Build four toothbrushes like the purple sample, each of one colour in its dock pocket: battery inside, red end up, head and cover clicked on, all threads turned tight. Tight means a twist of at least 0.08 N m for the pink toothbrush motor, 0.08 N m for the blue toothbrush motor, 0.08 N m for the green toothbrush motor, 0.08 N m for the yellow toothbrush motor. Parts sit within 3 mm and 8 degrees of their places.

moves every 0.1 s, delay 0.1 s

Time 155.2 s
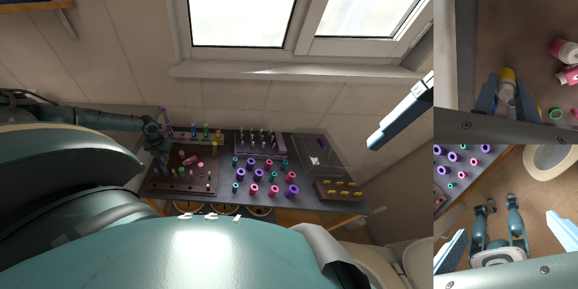C547 R563537276499600500585501447110e611495219 L434639356500600500599500484025e390543312 E532547

L522472516499481500500
L528484520499472500500
L532492522500468500500e520510523
L535495524500466500500e525508526
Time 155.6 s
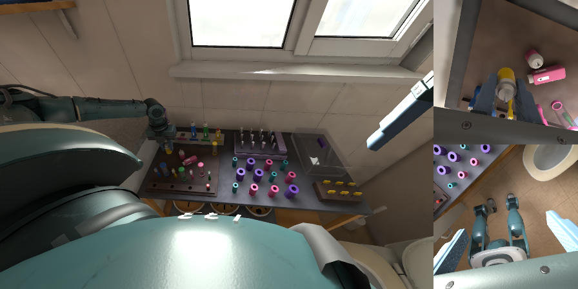C547 R563537276499600500585501447110e611495219 L445626363500600500599500515025e395545317 E532547

L536495526500466500500e528509526
L535497525500467500500e529512523
L535497525501467500500e531511522
L535497524501467500500
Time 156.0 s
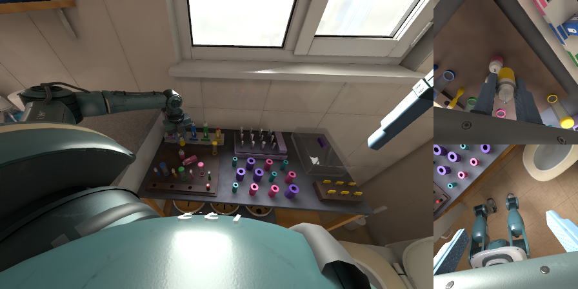C547 R563536276499600501585501447110e611495219 L458624373500600499583501556025e404548326 E532547

L536495525500467500500
L536495525500467499500
L536496525501467499500
L535496525501467500500
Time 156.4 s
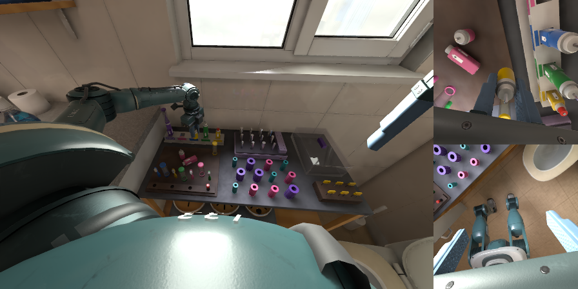C547 R563537276499600500585501447110e611495219 L473622383500600499547501588025e419552334 E532547

L535496525501467500500
L535496525501467500500
L535496525500467500500
L533497524500469500500
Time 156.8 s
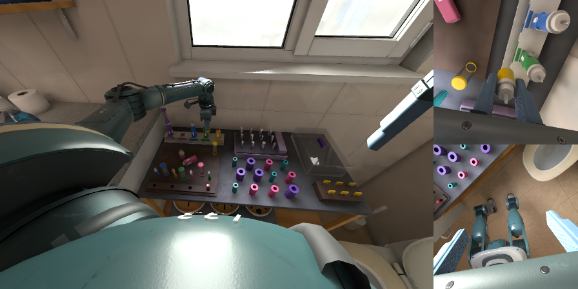C547 R563537276499600500585501447110e611495219 L488621394500600500500500600025e438554340 E532547

L525502518501474500500
L515508511501481500500
L506507506501490500500
hold
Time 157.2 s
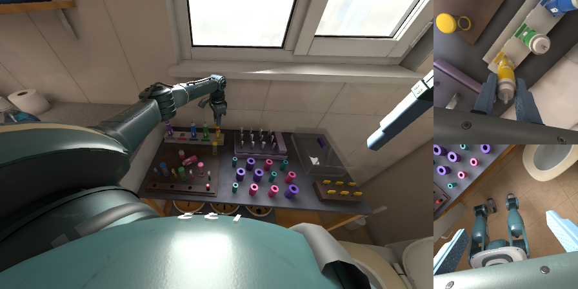C547 R563537276499600500585501447110e611495219 L499621402500600499462501592025e458555340 E532547

L500500501
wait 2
L501501500
L501503500
L501506500
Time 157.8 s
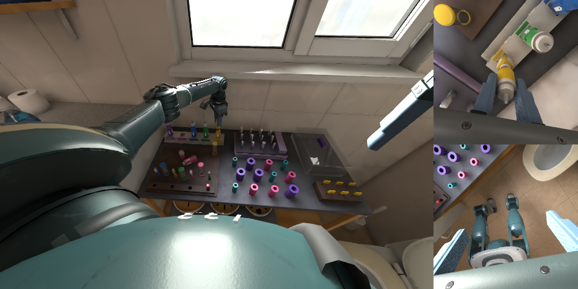C547 R563537276499600500585501447110e611495219 L500622402500600500460500591025e460555340 E532547

L501508500
L500509500
L499509500
L500508500
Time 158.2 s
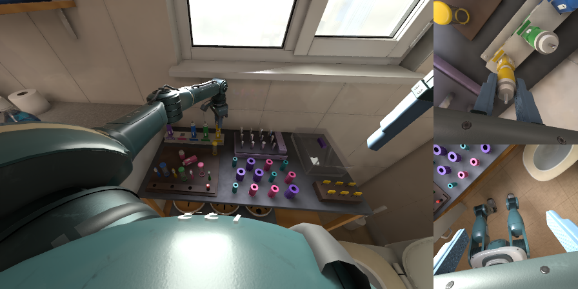C547 R563537276499600500585501447110e611495219 L500625402500600500460500591025e462556339 E532547

L500506500
L500504500
hold
hold
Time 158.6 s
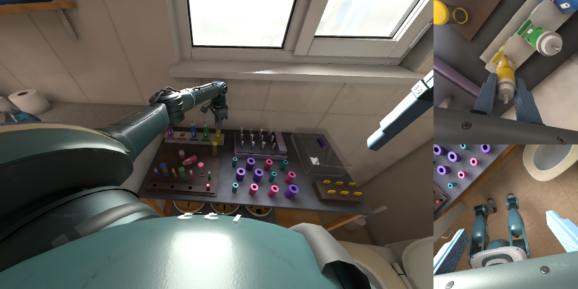C547 R563537276499600501585501447110e611495219 L501627403500600500460500591025e463557339 E532547

hold
hold
hold
hold
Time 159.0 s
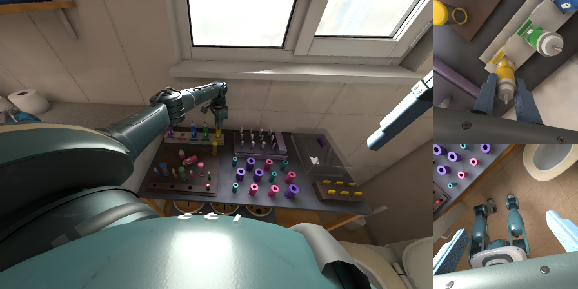C547 R563537276499600500585501447110e611495219 L501628402500600500460500591025e463558339 E532547

hold
L500501500500507500495
L500501500500518500500
L499501500500533500500e500498502
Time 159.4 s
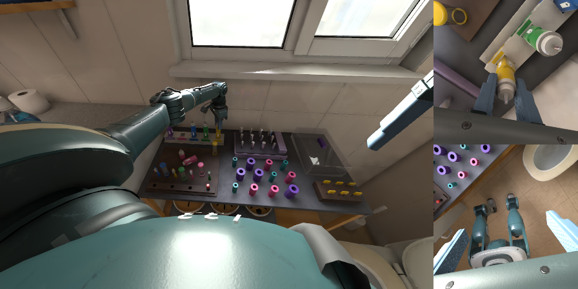C547 R563537276499600501585501447110e611495219 L501628402500600500463500593025e463558339 E532547

L499501500500547500500
L499501500500554501500
L500501500500555501500
L500501500500554501500
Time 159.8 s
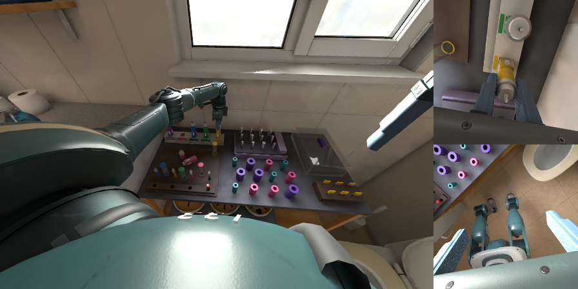C547 R563537276499600501585501447110e611495219 L501628402500600500534500594025e463557339 E532547

L500501500500554500500
L499501501500555500500
L500501501500554501500e502497500
L500501501500554501500
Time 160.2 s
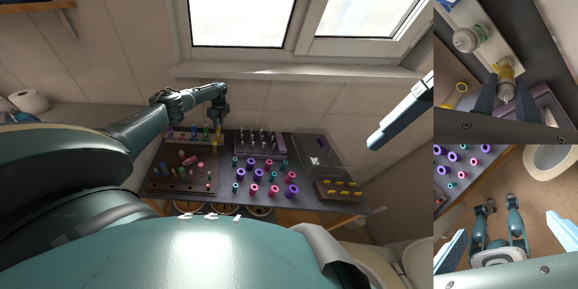C547 R563537276499600500585501447110e611495219 L501628402500600500586500551025e463558339 E532547

L500501501500555501500
L500501501500555500500
L500501501501555500500
L500501501501555500500
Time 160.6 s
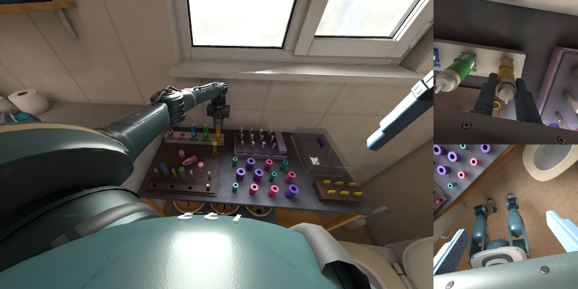C547 R563537276499600500585501447110e611495219 L501628402500600499596500473025e464557339 E532547

L500501501501554501500
L500501501501554501500e499498501
L500500501501555500500
L500500501500554500500
